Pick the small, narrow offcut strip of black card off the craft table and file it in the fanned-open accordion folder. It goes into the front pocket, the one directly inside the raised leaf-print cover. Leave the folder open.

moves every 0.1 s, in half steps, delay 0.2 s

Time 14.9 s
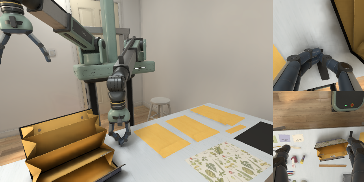C514 R398501382500600500588500548126t500425646i512574647m488574647e402448405 L478587384500600499401499488000t500504644i512498646m488497646e482520408

L490384495477534512500t500495498
R501498502 L485382492473536513500
L477382488472536511500t500495498i500504498m500504498
L470384485471536509500t500496498
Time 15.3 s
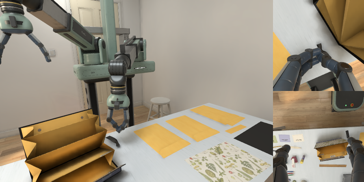C514 R398501382500600500588500548126t500425646i512574647m488574647e402448405 L477572383494599490400494502000t500503644i512498646m488497646e484507413

L460388481471536507500t500498499i500502499m500502499
L452394476469536508500t500500501i500501500m500501500
L443400468468536506500t500499500
L436410464468534506500t500500499i500501500m500501500
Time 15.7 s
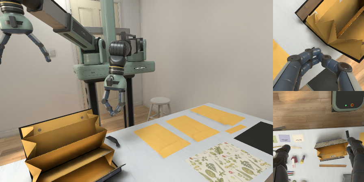C514 R397501382500600500588500548126t500425646i512574647m488574647e402448405 L472553380485596477403491524000t500504644i512497646m488497646e484492419

L425420457468534504500t500500499i500500499m500501500
L418432453466534505500
L412444449465532503500t500498500i500501499m500502499
L409454445465532501500
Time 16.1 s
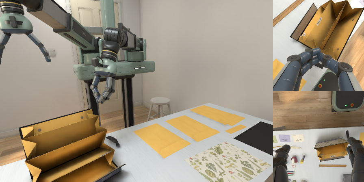C514 R397501382500600500588500548126t500425646i512574647m488574647e402448405 L462537374476590464410494544000t500505644i512497646m488497647e480482421

L406466442464530499500
L403476441461530498500t500499499i500501500m500501499
L402484437461528498500
L404490437461528498500
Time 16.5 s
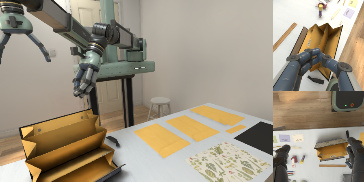C514 R397501382500600500588500548126t500425646i512574647m488574647e402448405 L447529365468582453420503560000t500504645i512496646m488497646e471480419

L416494443465524497500
L432496453472520497500
L459498469480512498500
hold
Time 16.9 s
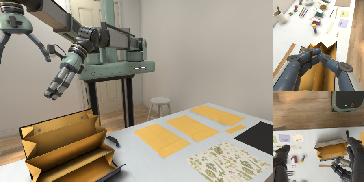C514 R397501382500600500588500548126t500425646i512574647m488574647e402448405 L431527354461572442430518569000t500505644i512497646m488496646e461483414

hold
hold
hold
L511498509503494503500t500499500
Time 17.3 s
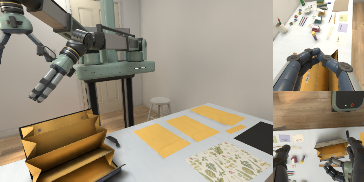C514 R397501382500600500588500548126t500425646i512574647m488574647e402448405 L425527350459567438434525571000t500505644i512497646m488496646e458485412

L525500517506486506500t500503500i500497500m500497500
L541502531512474511500t500511501i500489501m500489501
L555504541515466514500t500517501i500484500m500484500
L562504549518460515500i500486500
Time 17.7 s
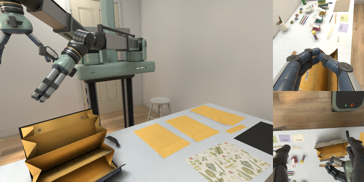C514 R397501382500600500588500548126t500425646i512574647m488574647e402448405 L427527352460567438431522569000t500506644i512496646m488495646e458485413

L567506550519458515500m500491500
L567508550521456514500
L566510548523456512500
L566512548525456511500
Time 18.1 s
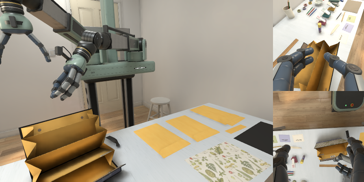C514 R397501382500600500588500548126t500425646i512574647m488574647e402448405 L437528359468571437416510554023t500521645i512481646m488481646e463485421

L566514548525458511500
L566516548526458510500
L566520548526460508500
L563522547528460508500
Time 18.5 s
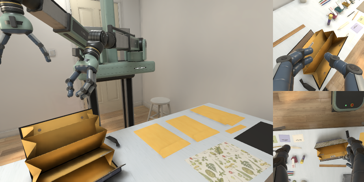C514 R397501382500600500588500548126t500425646i512574647m488574647e402448405 L448531367478577440405498532025t500522645i512480646m488480646e467484427

L563526545530460507500
L562530543532460507500
L560534544532460507500
L560540542533462504500
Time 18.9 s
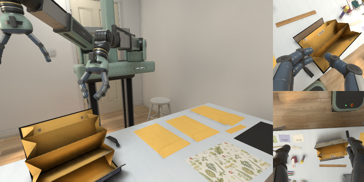C514 R397501382500600500588500548126t500425646i512574647m488574647e402448405 L458535375487585449401490509025t500522645i512480646m488480646e471483431

L557546538533462504500
L551552534535464503500
L546556531535464503500
L542562526536464501500
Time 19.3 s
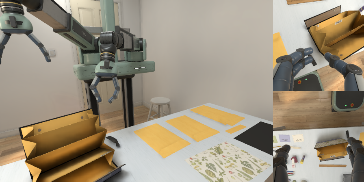C514 R397501382500600500588500548126t500425646i512574647m488574647e402448405 L468542382494593463402487485025t500522645i512480646m488479646e476485429

L537568522536466501500
L528572516538468500500
L520578510538468500500
L512594505532474500500
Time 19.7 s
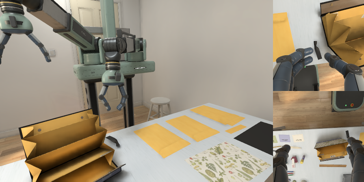C514 R397501382500600500588500548126t500425646i512574647m488574647e402448405 L475553386498598481407491464025t500522645i512480646m488479646e479490424

L504608499523482499500
L496612495513490500500
L488604489
L486584490
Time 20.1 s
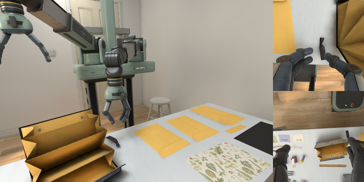C514 R397501382500600500588500548126t500425646i512574647m488574647e402448405 L476569387500600498413499450025t500522645i512480646m488479646e480502414

L486562490500500500500
L492536494
L495518497
hold
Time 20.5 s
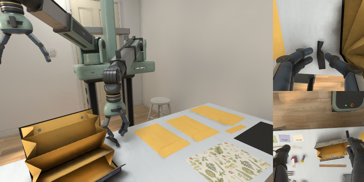C514 R397501382500600500588500548126t500425646i512574647m488574647e402448405 L474582386500600500414500449025t500522645i512480646m488479646e478515410

hold
hold
L502500499
L502514499
L503530501
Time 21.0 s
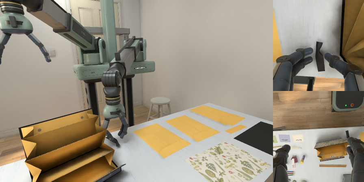C514 R397501382500600500588500548126t500425646i512574647m488574647e402448405 L474584385500600500414500449025t500522645i512480646m488479646e477517410

L503536501500498500500
L501534502
L501526502
L501520502500500500500
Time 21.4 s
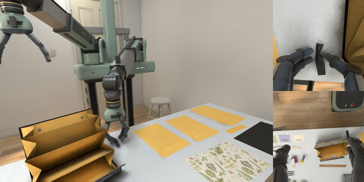C514 R397501382500600500588500548126t500425646i512574647m488574647e402448405 L474588385500600500414500449025t500522645i512480646m488479646e478520409

L500514500
hold
L502508499
L503506501t500496501i500504501m500504501
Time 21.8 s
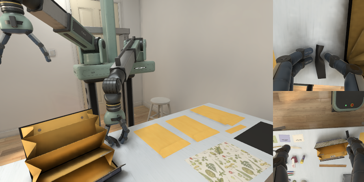C514 R397501382500600500588500548126t500425646i512574647m488574647e402448405 L474591385500600500414500449025t500522645i512480646m488479646e477523409

L503504501
Li500504500m500504500
Lt500494500i500506500m500506500
L501504502t500494500i500506500m500506500
L503504501t500494500i500505500m500505500
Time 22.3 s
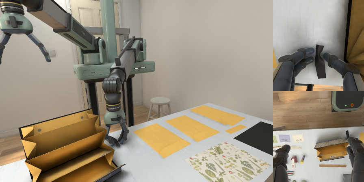C514 R397501382500600500588500548126t500425646i512574647m488574647e402448405 L474591385500600500414500449019t500519646i512483647m488482647e477523409

Lt500494500i500506500m500506500
Lt500494500i500506500m500506500
Lt500494500i500506500m500506500
L503502503t500493499i500506499m500506499
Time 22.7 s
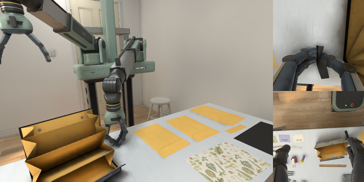C514 R397501382500600500588500548126t500425646i512574647m488574647e402448405 L473591385499600500414499449007t500513646i512489647m488489647e477523409

Lt500493499i500507499m500507499
L503504501t500493499i500506499m500506499
L503504501t500493499i500506499m500506499
Lt500494497i500504498m500504498
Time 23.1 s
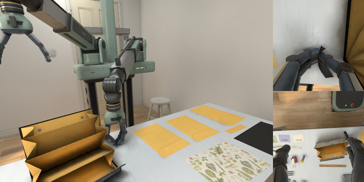C514 R397501382500600500588500548126t500425646i512574647m488574647e402448405 L474591385500600500414499449000t500509647i512494647m488494647e477523409

L503504501t500488494i500510496m500509496
Lt500482491i500514494m500514494
Lt500481491i500515493m500514494
Li500514493
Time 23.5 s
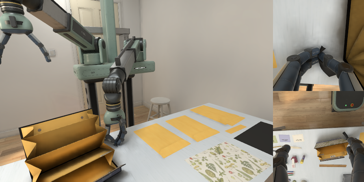C514 R397501382500600500588500548126t500425646i512574647m488574647e402448405 L473591385500600500414499449000t500509646i512495647m488495647e477523409

hold
hold
hold
hold
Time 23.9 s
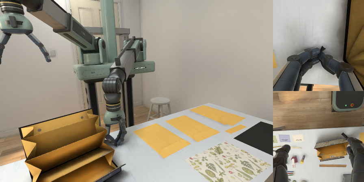C514 R397501382500600500588500548126t500425646i512574647m488574647e402448405 L473591385500600500414500449000t500508646i512496647m488496647e477523409

hold
L503490501t500483492i500513494
L505480503t500484492i500512494m500510495
L505458503498506501500t500485493i500511495
L505440503497514503500t500486494m500509496
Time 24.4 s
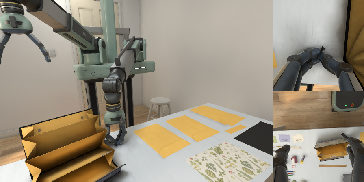C514 R397501382500600500588500548126t500425646i512574647m488574647e402448405 L474590385500600500414500449000t500508646i512496647m488497647e477523409

L503428503494524506500i500510496m500508496
L503426503490532509500t500487494
L503424503487538511500
L503428503487540511500
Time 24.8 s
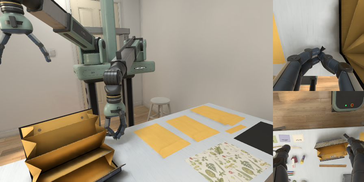C514 R397501382500600500588500548126t500425646i512574647m488574647e402448405 L474581386498600498410497456000t500508647i512495648m488496647e479516411

L503432501487536511500
L500444500488532508500i500509496
L500462500
L500480500497512503500t500488495m500508497
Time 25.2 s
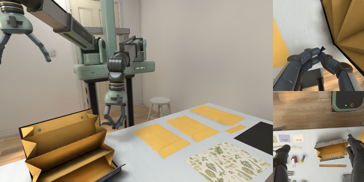C514 R397501382500600500588500548126t500425646i512574647m488574647e402448405 L474570386491599492403489477000t500508647i512496648m488496647e482506415

hold
hold
hold
Lm500508496
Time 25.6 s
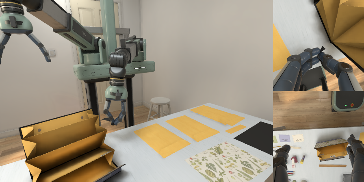C514 R397501382500600500588500548126t500425646i512574647m488574647e402448405 L474566386488599490402487484000t500508647i512496648m488496647e484502416

L501488502496504501500
L501472502493512504500
L498452501487522506500
L497434499483534507500
L493426498480540509500
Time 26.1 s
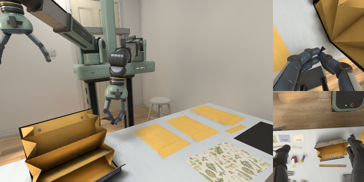C514 R397501382500600500588500548126t500425646i512574647m488574647e402448405 L474565386487599489402486486000t500508647i512496648m488496647e484501417

L492420494479544507500
L487420492477546507500
L484420488477546506500
L479424486475546506500
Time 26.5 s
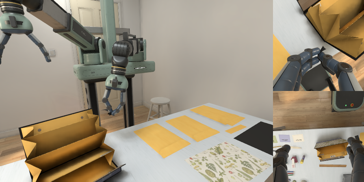C514 R397501382500600500588500548126t500425646i512574647m488574647e402448405 L473554385480596482402481508000t500508647i512496648m488496647e487493421

L471428482474544504500
L465434476474544504500
L459440469472542503500
L451448465472542503500
